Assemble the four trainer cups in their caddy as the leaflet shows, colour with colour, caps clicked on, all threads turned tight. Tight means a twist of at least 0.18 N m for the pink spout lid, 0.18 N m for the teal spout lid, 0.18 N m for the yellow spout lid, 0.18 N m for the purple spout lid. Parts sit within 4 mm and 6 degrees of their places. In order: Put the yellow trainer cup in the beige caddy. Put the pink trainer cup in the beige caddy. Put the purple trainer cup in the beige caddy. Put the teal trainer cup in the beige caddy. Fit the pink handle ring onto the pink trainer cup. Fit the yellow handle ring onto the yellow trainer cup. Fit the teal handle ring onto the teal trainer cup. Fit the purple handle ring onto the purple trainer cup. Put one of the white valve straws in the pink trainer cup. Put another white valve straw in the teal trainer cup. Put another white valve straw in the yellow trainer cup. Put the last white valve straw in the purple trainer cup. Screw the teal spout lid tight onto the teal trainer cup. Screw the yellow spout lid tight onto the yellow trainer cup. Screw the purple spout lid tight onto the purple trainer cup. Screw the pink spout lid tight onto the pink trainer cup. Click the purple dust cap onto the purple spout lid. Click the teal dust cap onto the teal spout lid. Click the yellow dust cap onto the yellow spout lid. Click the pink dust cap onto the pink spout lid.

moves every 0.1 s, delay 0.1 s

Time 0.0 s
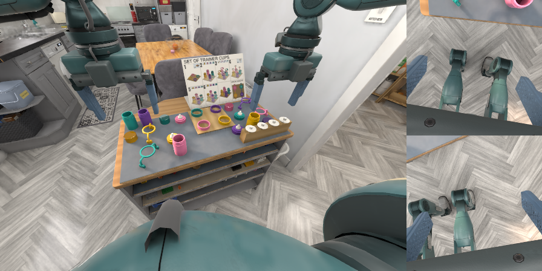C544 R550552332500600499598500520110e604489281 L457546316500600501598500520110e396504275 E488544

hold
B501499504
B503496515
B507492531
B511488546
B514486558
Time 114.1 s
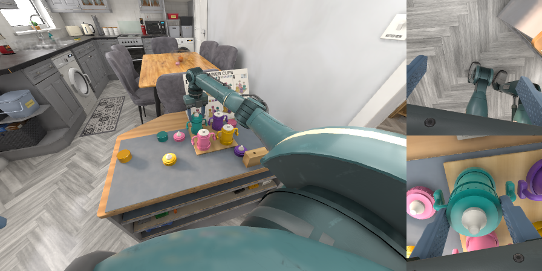C541 R492602401501600500596499529061e539558344 L385579262500600500572500570110e376527189 E462541

R501508500499555499500
R501508500500555499500
R501508500500555500500
R501508500499555500500
R501508500499555500500e499504499
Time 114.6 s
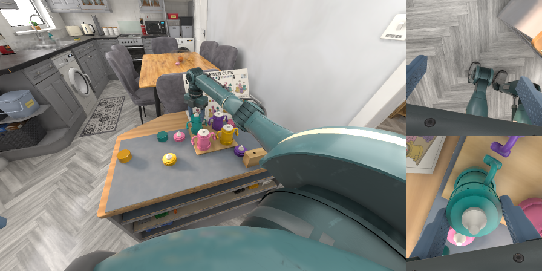C541 R492602401500600500578500437061e538561343 L385579262500600500572500570110e376527189 E462541

R501508499499555499500
R501508500500555500500
R501508500500555500500
R501508500499555500500
R500508500499551500500
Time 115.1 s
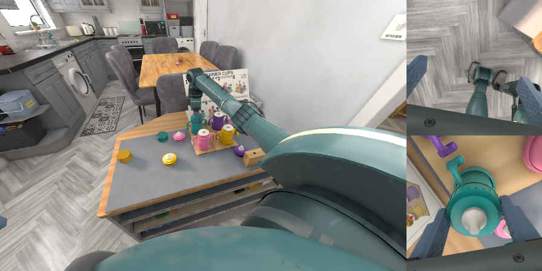C541 R492602401500600500482500402061e536563342 L385579262500600500572500570110e376527189 E462541

R500507500499533499500
hold
R501507500500503500500
hold
hold
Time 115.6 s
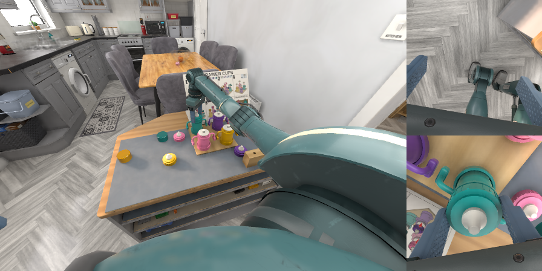C541 R492602401500600500455500411061e535564342 L385579262500600500572500570110e376527189 E462541

R501503500
R501500500499500499512
hold
hold
hold
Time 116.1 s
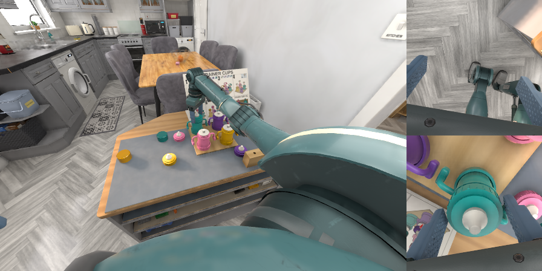C541 R493602400501600499454500411073e535564341 L385579262500600500572500570110e376527188 E462541

R499498500500499500500
R499491500500494501500
R500484500500485501500
R501487500500467500500
R500494500500450500485e505491503
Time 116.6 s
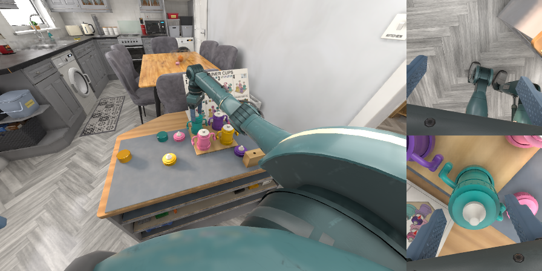C541 R493598400500600499469500405073e535562342 L385579262500600500572500570110e376527188 E462541

R500500500500442500500e507492503
R500500500500440500500
R500500500500439500500
R500500500500439500500
R500500500500440500500
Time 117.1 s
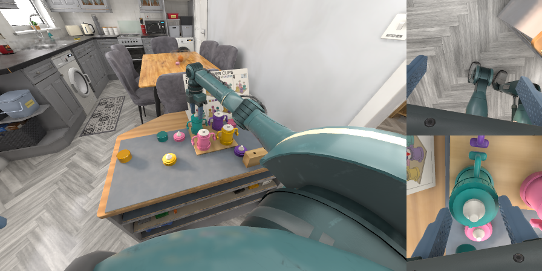C541 R493598400501600500567499426058e537559343 L385579262500600500572500570110e376527188 E462541

R500500500500440500500
R500500500500439500500
R500500500499439500500
R500500500499439500500
R500500500500440500500e504493502
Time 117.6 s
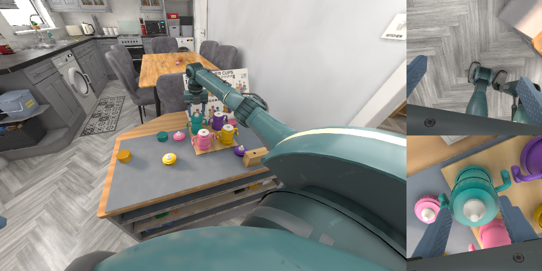C541 R492598400501600499594499535058e539557344 L385579262500600500572500570110e376527188 E462541

R500500500500440501500
R500500500500439501500
R500500500500439500500
R500500500500439500500
R500500500500440500500
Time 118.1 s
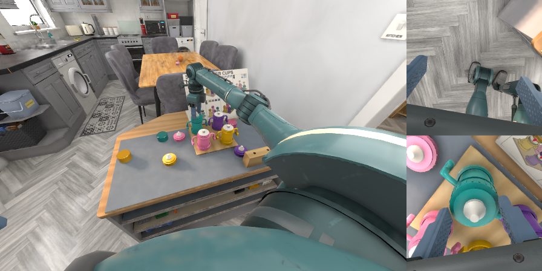C541 R492598400501600499513501599058e540554344 L385580262500600500572500570110e376527188 E462541

R500500500500440500500
R500500500500439500500
R500500500500443500500
R500502500500463500500
R500504500500486500478
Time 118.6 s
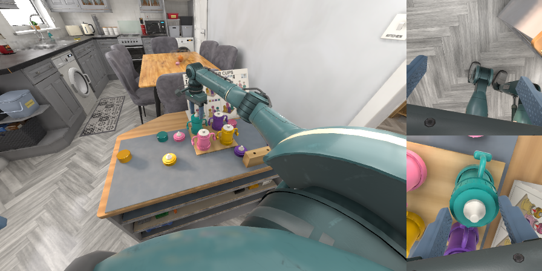C541 R492598400501600499426501568058e541553344 L385580262500600500572500570110e376527188 E462541

hold
hold
hold
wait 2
R500505500e502499500
R500510500500503500500
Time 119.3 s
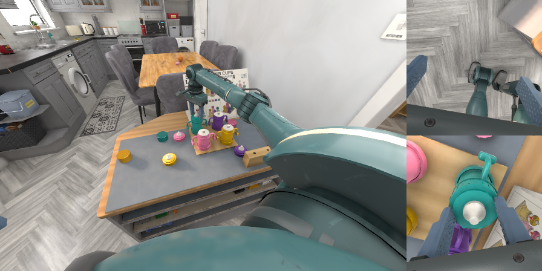C541 R493599400501600499425501566049e541554344 L385580262500600500572500570110e376527188 E462541

R500512500500522500500
R500513500500543500500
R500513500500554500500
R500514500499556500500
R501515500499557500500
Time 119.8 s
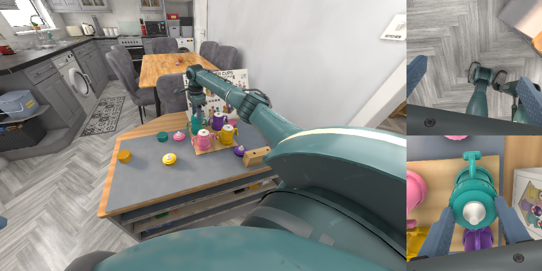C541 R492599401501600500475500597049e541555345 L385580263500600500572500570110e376527189 E462541

R501515500499557500500
R501516500499557499500e499507499
R501517500498556499500
R501517500498557499500
R501518499499557499500
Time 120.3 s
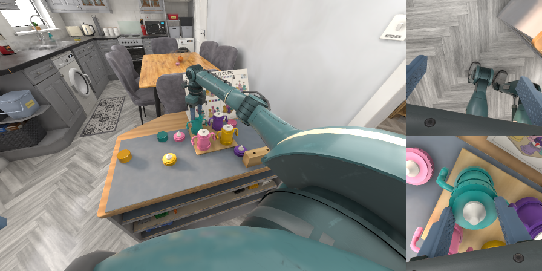C541 R492599401500600501561499580049e540556345 L385579263500600500572500570110e376527189 E462541

R501518499499557499500
R501518500499557500500
R501519500498557500500
R500520499498556500500e499509497
R500521499499557500500
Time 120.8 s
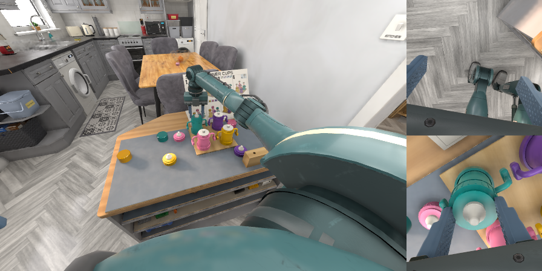C541 R492599401501600501600499492049e538558344 L385579263500600500572500570110e376527189 E462541

R500521500499557500500
R500522500499557500500
R500523500499557500500
R500523500499556500500
R500524500499555500500
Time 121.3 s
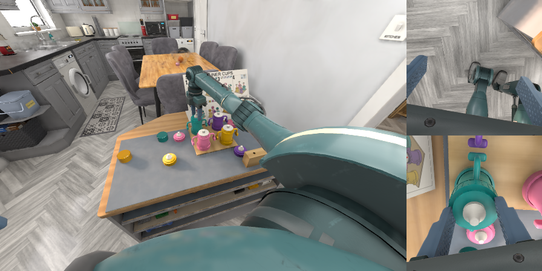C541 R492600401501600500537500407049e536561343 L385580263500600501572500570110e376527189 E462541

R500525500499546500500e502513495
R501525500499535500500e503511497
R500525500499520500500
hold
hold
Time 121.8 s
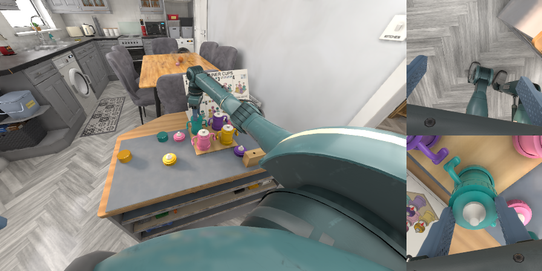C541 R492600401500600500478500402049e536562343 L385579263500600501572500570110e376527189 E462541

hold
R501519500
R501513500
R501506500
R501501500499500499500
R501500500500493499500
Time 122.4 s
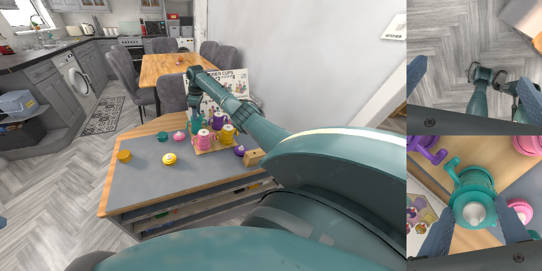C541 R492600401500600500477500403049e536562342 L385579262500600500572500570110e376527189 E462541

R500500500500487500500
R500500500500490500500
R500500500500496500514
hold
hold
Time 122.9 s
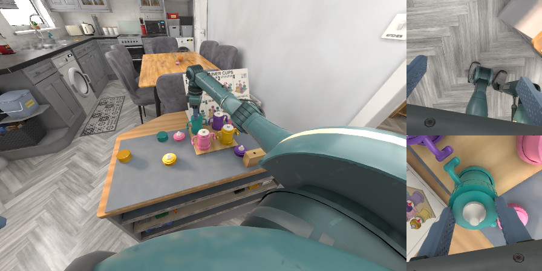C541 R492599400501600500490500400058e536562342 L385579262500600500572500570110e376526188 E462541

hold
R500499500
R500491500
R499481498
R495472491500497500500
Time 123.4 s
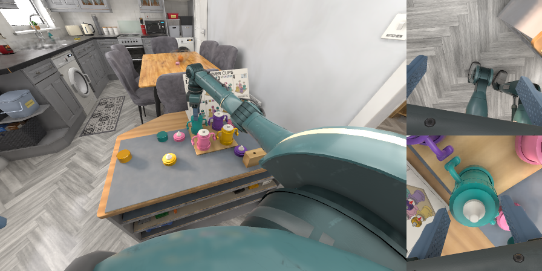C541 R492596400501600500490500401063e536560343 L385579262500600500572500570110e376527188 E462541

R490470482500493500504
R482481470500488500500e507497502
R476496461500485500504e513499501
R475509457499484500500e513500501
R475515457499484500503e510499501
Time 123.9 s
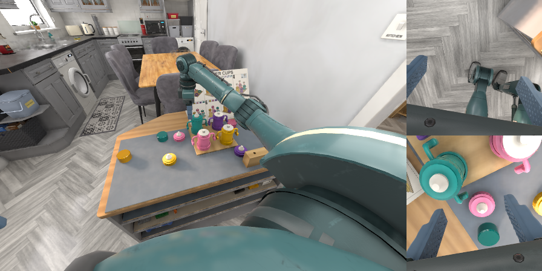C541 R484588387501600501508501400071e539559343 L385579262500600500572500570110e376527188 E462541

R475519457499484500500e507498501
R475520458499484500504e501503499
R475523459499484501500e495510497
R475525460499484501500
R477527461499485500500
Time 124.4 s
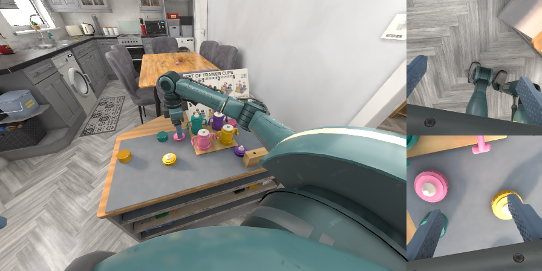C541 R470600363501600500539500408078e540562342 L385580262500600500572500570110e376527188 E462541

R479528464500487500500
R483527472500490500500
R489523481500492500500
R494514491
hold
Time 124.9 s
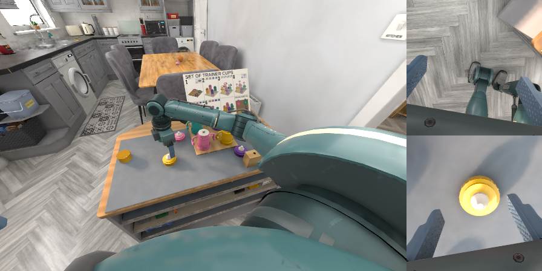C541 R463611350501600500554499416078e536568340 L385580262500600500572500570110e376527188 E462541

R500500500
hold
R500502500
R500512497
R500523495
R500527495
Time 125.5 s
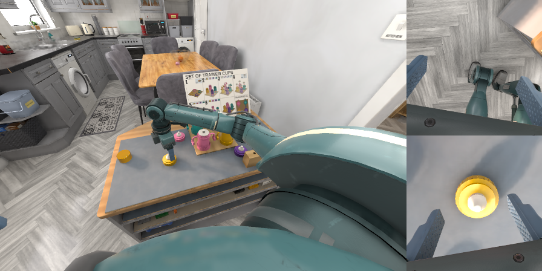C541 R463615349501600500554500416078e536570339 L385580262500600500572500570110e376527188 E462541

R500525498
R500518500
R499510500
R499504500
R500501500
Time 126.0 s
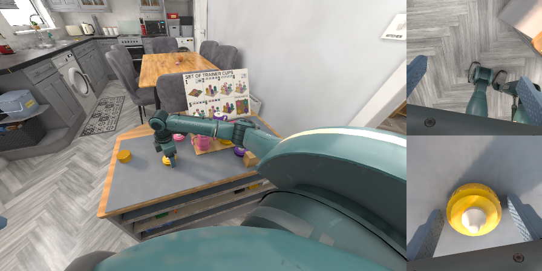C541 R462624348501600500554499416078e536574337 L385580262500600500572500570110e376527188 E462541

hold
R500500500500500500470
hold
hold
hold
hold
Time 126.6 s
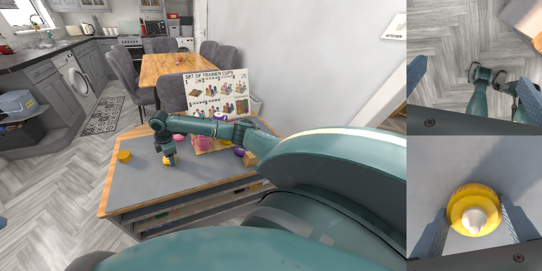C541 R463624349501600500554499416061e536574337 L385580262500600500572500570110e376527188 E462541

hold
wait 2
R500488500e501493504
R501476500500498500500e502488506
R506462503500490500500e505483508
R512456505500479500500e509479509
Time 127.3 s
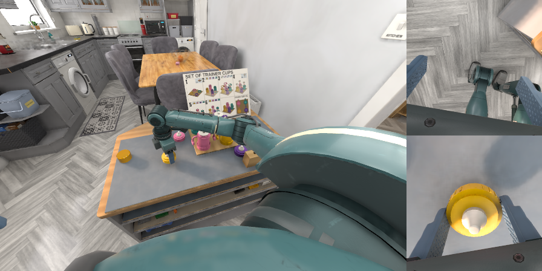C541 R463615349501600500558500419061e537570339 L385579262500600500572500570110e376527188 E462541

R519459509500465500500
R524467511500454500500
R527475512500449500500
R527479512500449500500
R527483513500448500500
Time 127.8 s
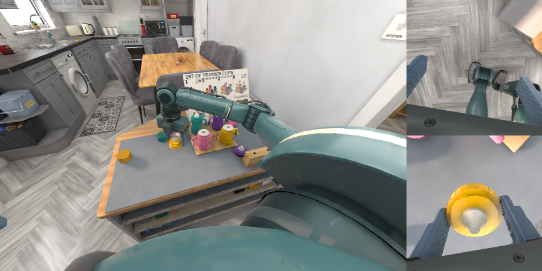C541 R475599354500600500599500483061e548560343 L385580262500600500572500570110e376527188 E462541

R527486512500448500500
R528488512501448500500
R527489512501448500500e524486499
R527490513500448500500
R527491513500448500500
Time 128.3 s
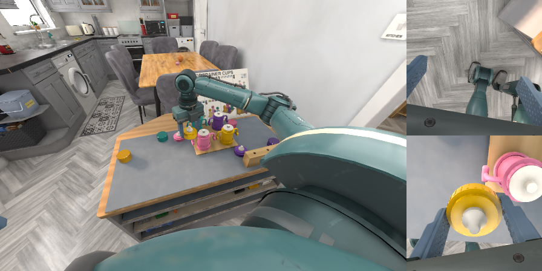C541 R490592361499600500572501569061e561554342 L385579262500600500572500570110e376527188 E462541

R527493512501448500500
R527494512501448500500
R527494512501448500500
R528495512501448499500
R528496512501448499500
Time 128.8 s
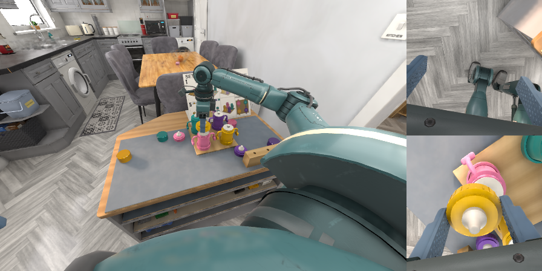C541 R504589367499600500487500599061e572550339 L385579262500600500572500570110e376527188 E462541

R527497512501448500500
R527498513500448500500e519490492
R527499513500448500500e517492492
R527499512501448500500e516494492
R527501512501448500500
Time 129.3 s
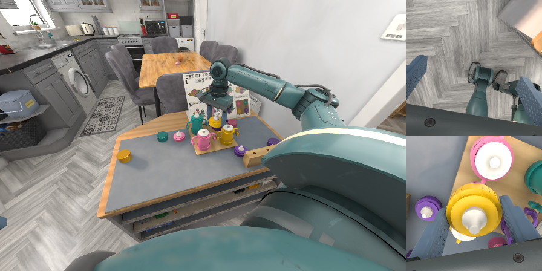C541 R518588373500600499413500549061e581547335 L385580262500600500572500570110e376527188 E462541

R528503512501448500500
R527506512501449499500
R524512511501455499500
R519515509500464500500
R511511505500479500500
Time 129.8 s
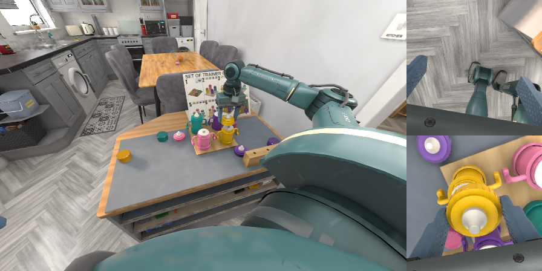C541 R530591379501600499403500474061e586546332 L385579262500600500572500570110e376527188 E462541

R504504502501492500500
hold
hold
R499509499499500500500
R499518499
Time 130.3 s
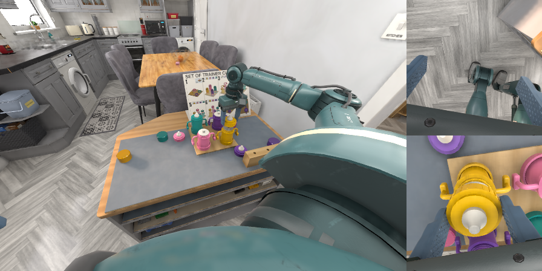C541 R532593380501600500407500462061e588546331 L385579262500600500572500570110e376527188 E462541

R499519500
R500513500
R500509500
R500506500
R500503500
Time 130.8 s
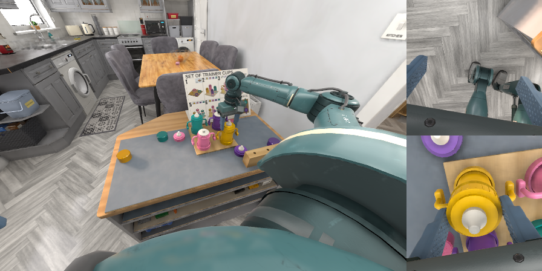C541 R532601379501600499407500462061e588547330 L385579262500600500572500570110e376527188 E462541

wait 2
R500504500
R500506500500503500500
R500507500500521500500
R500507500500541500500
R500507500500552500500
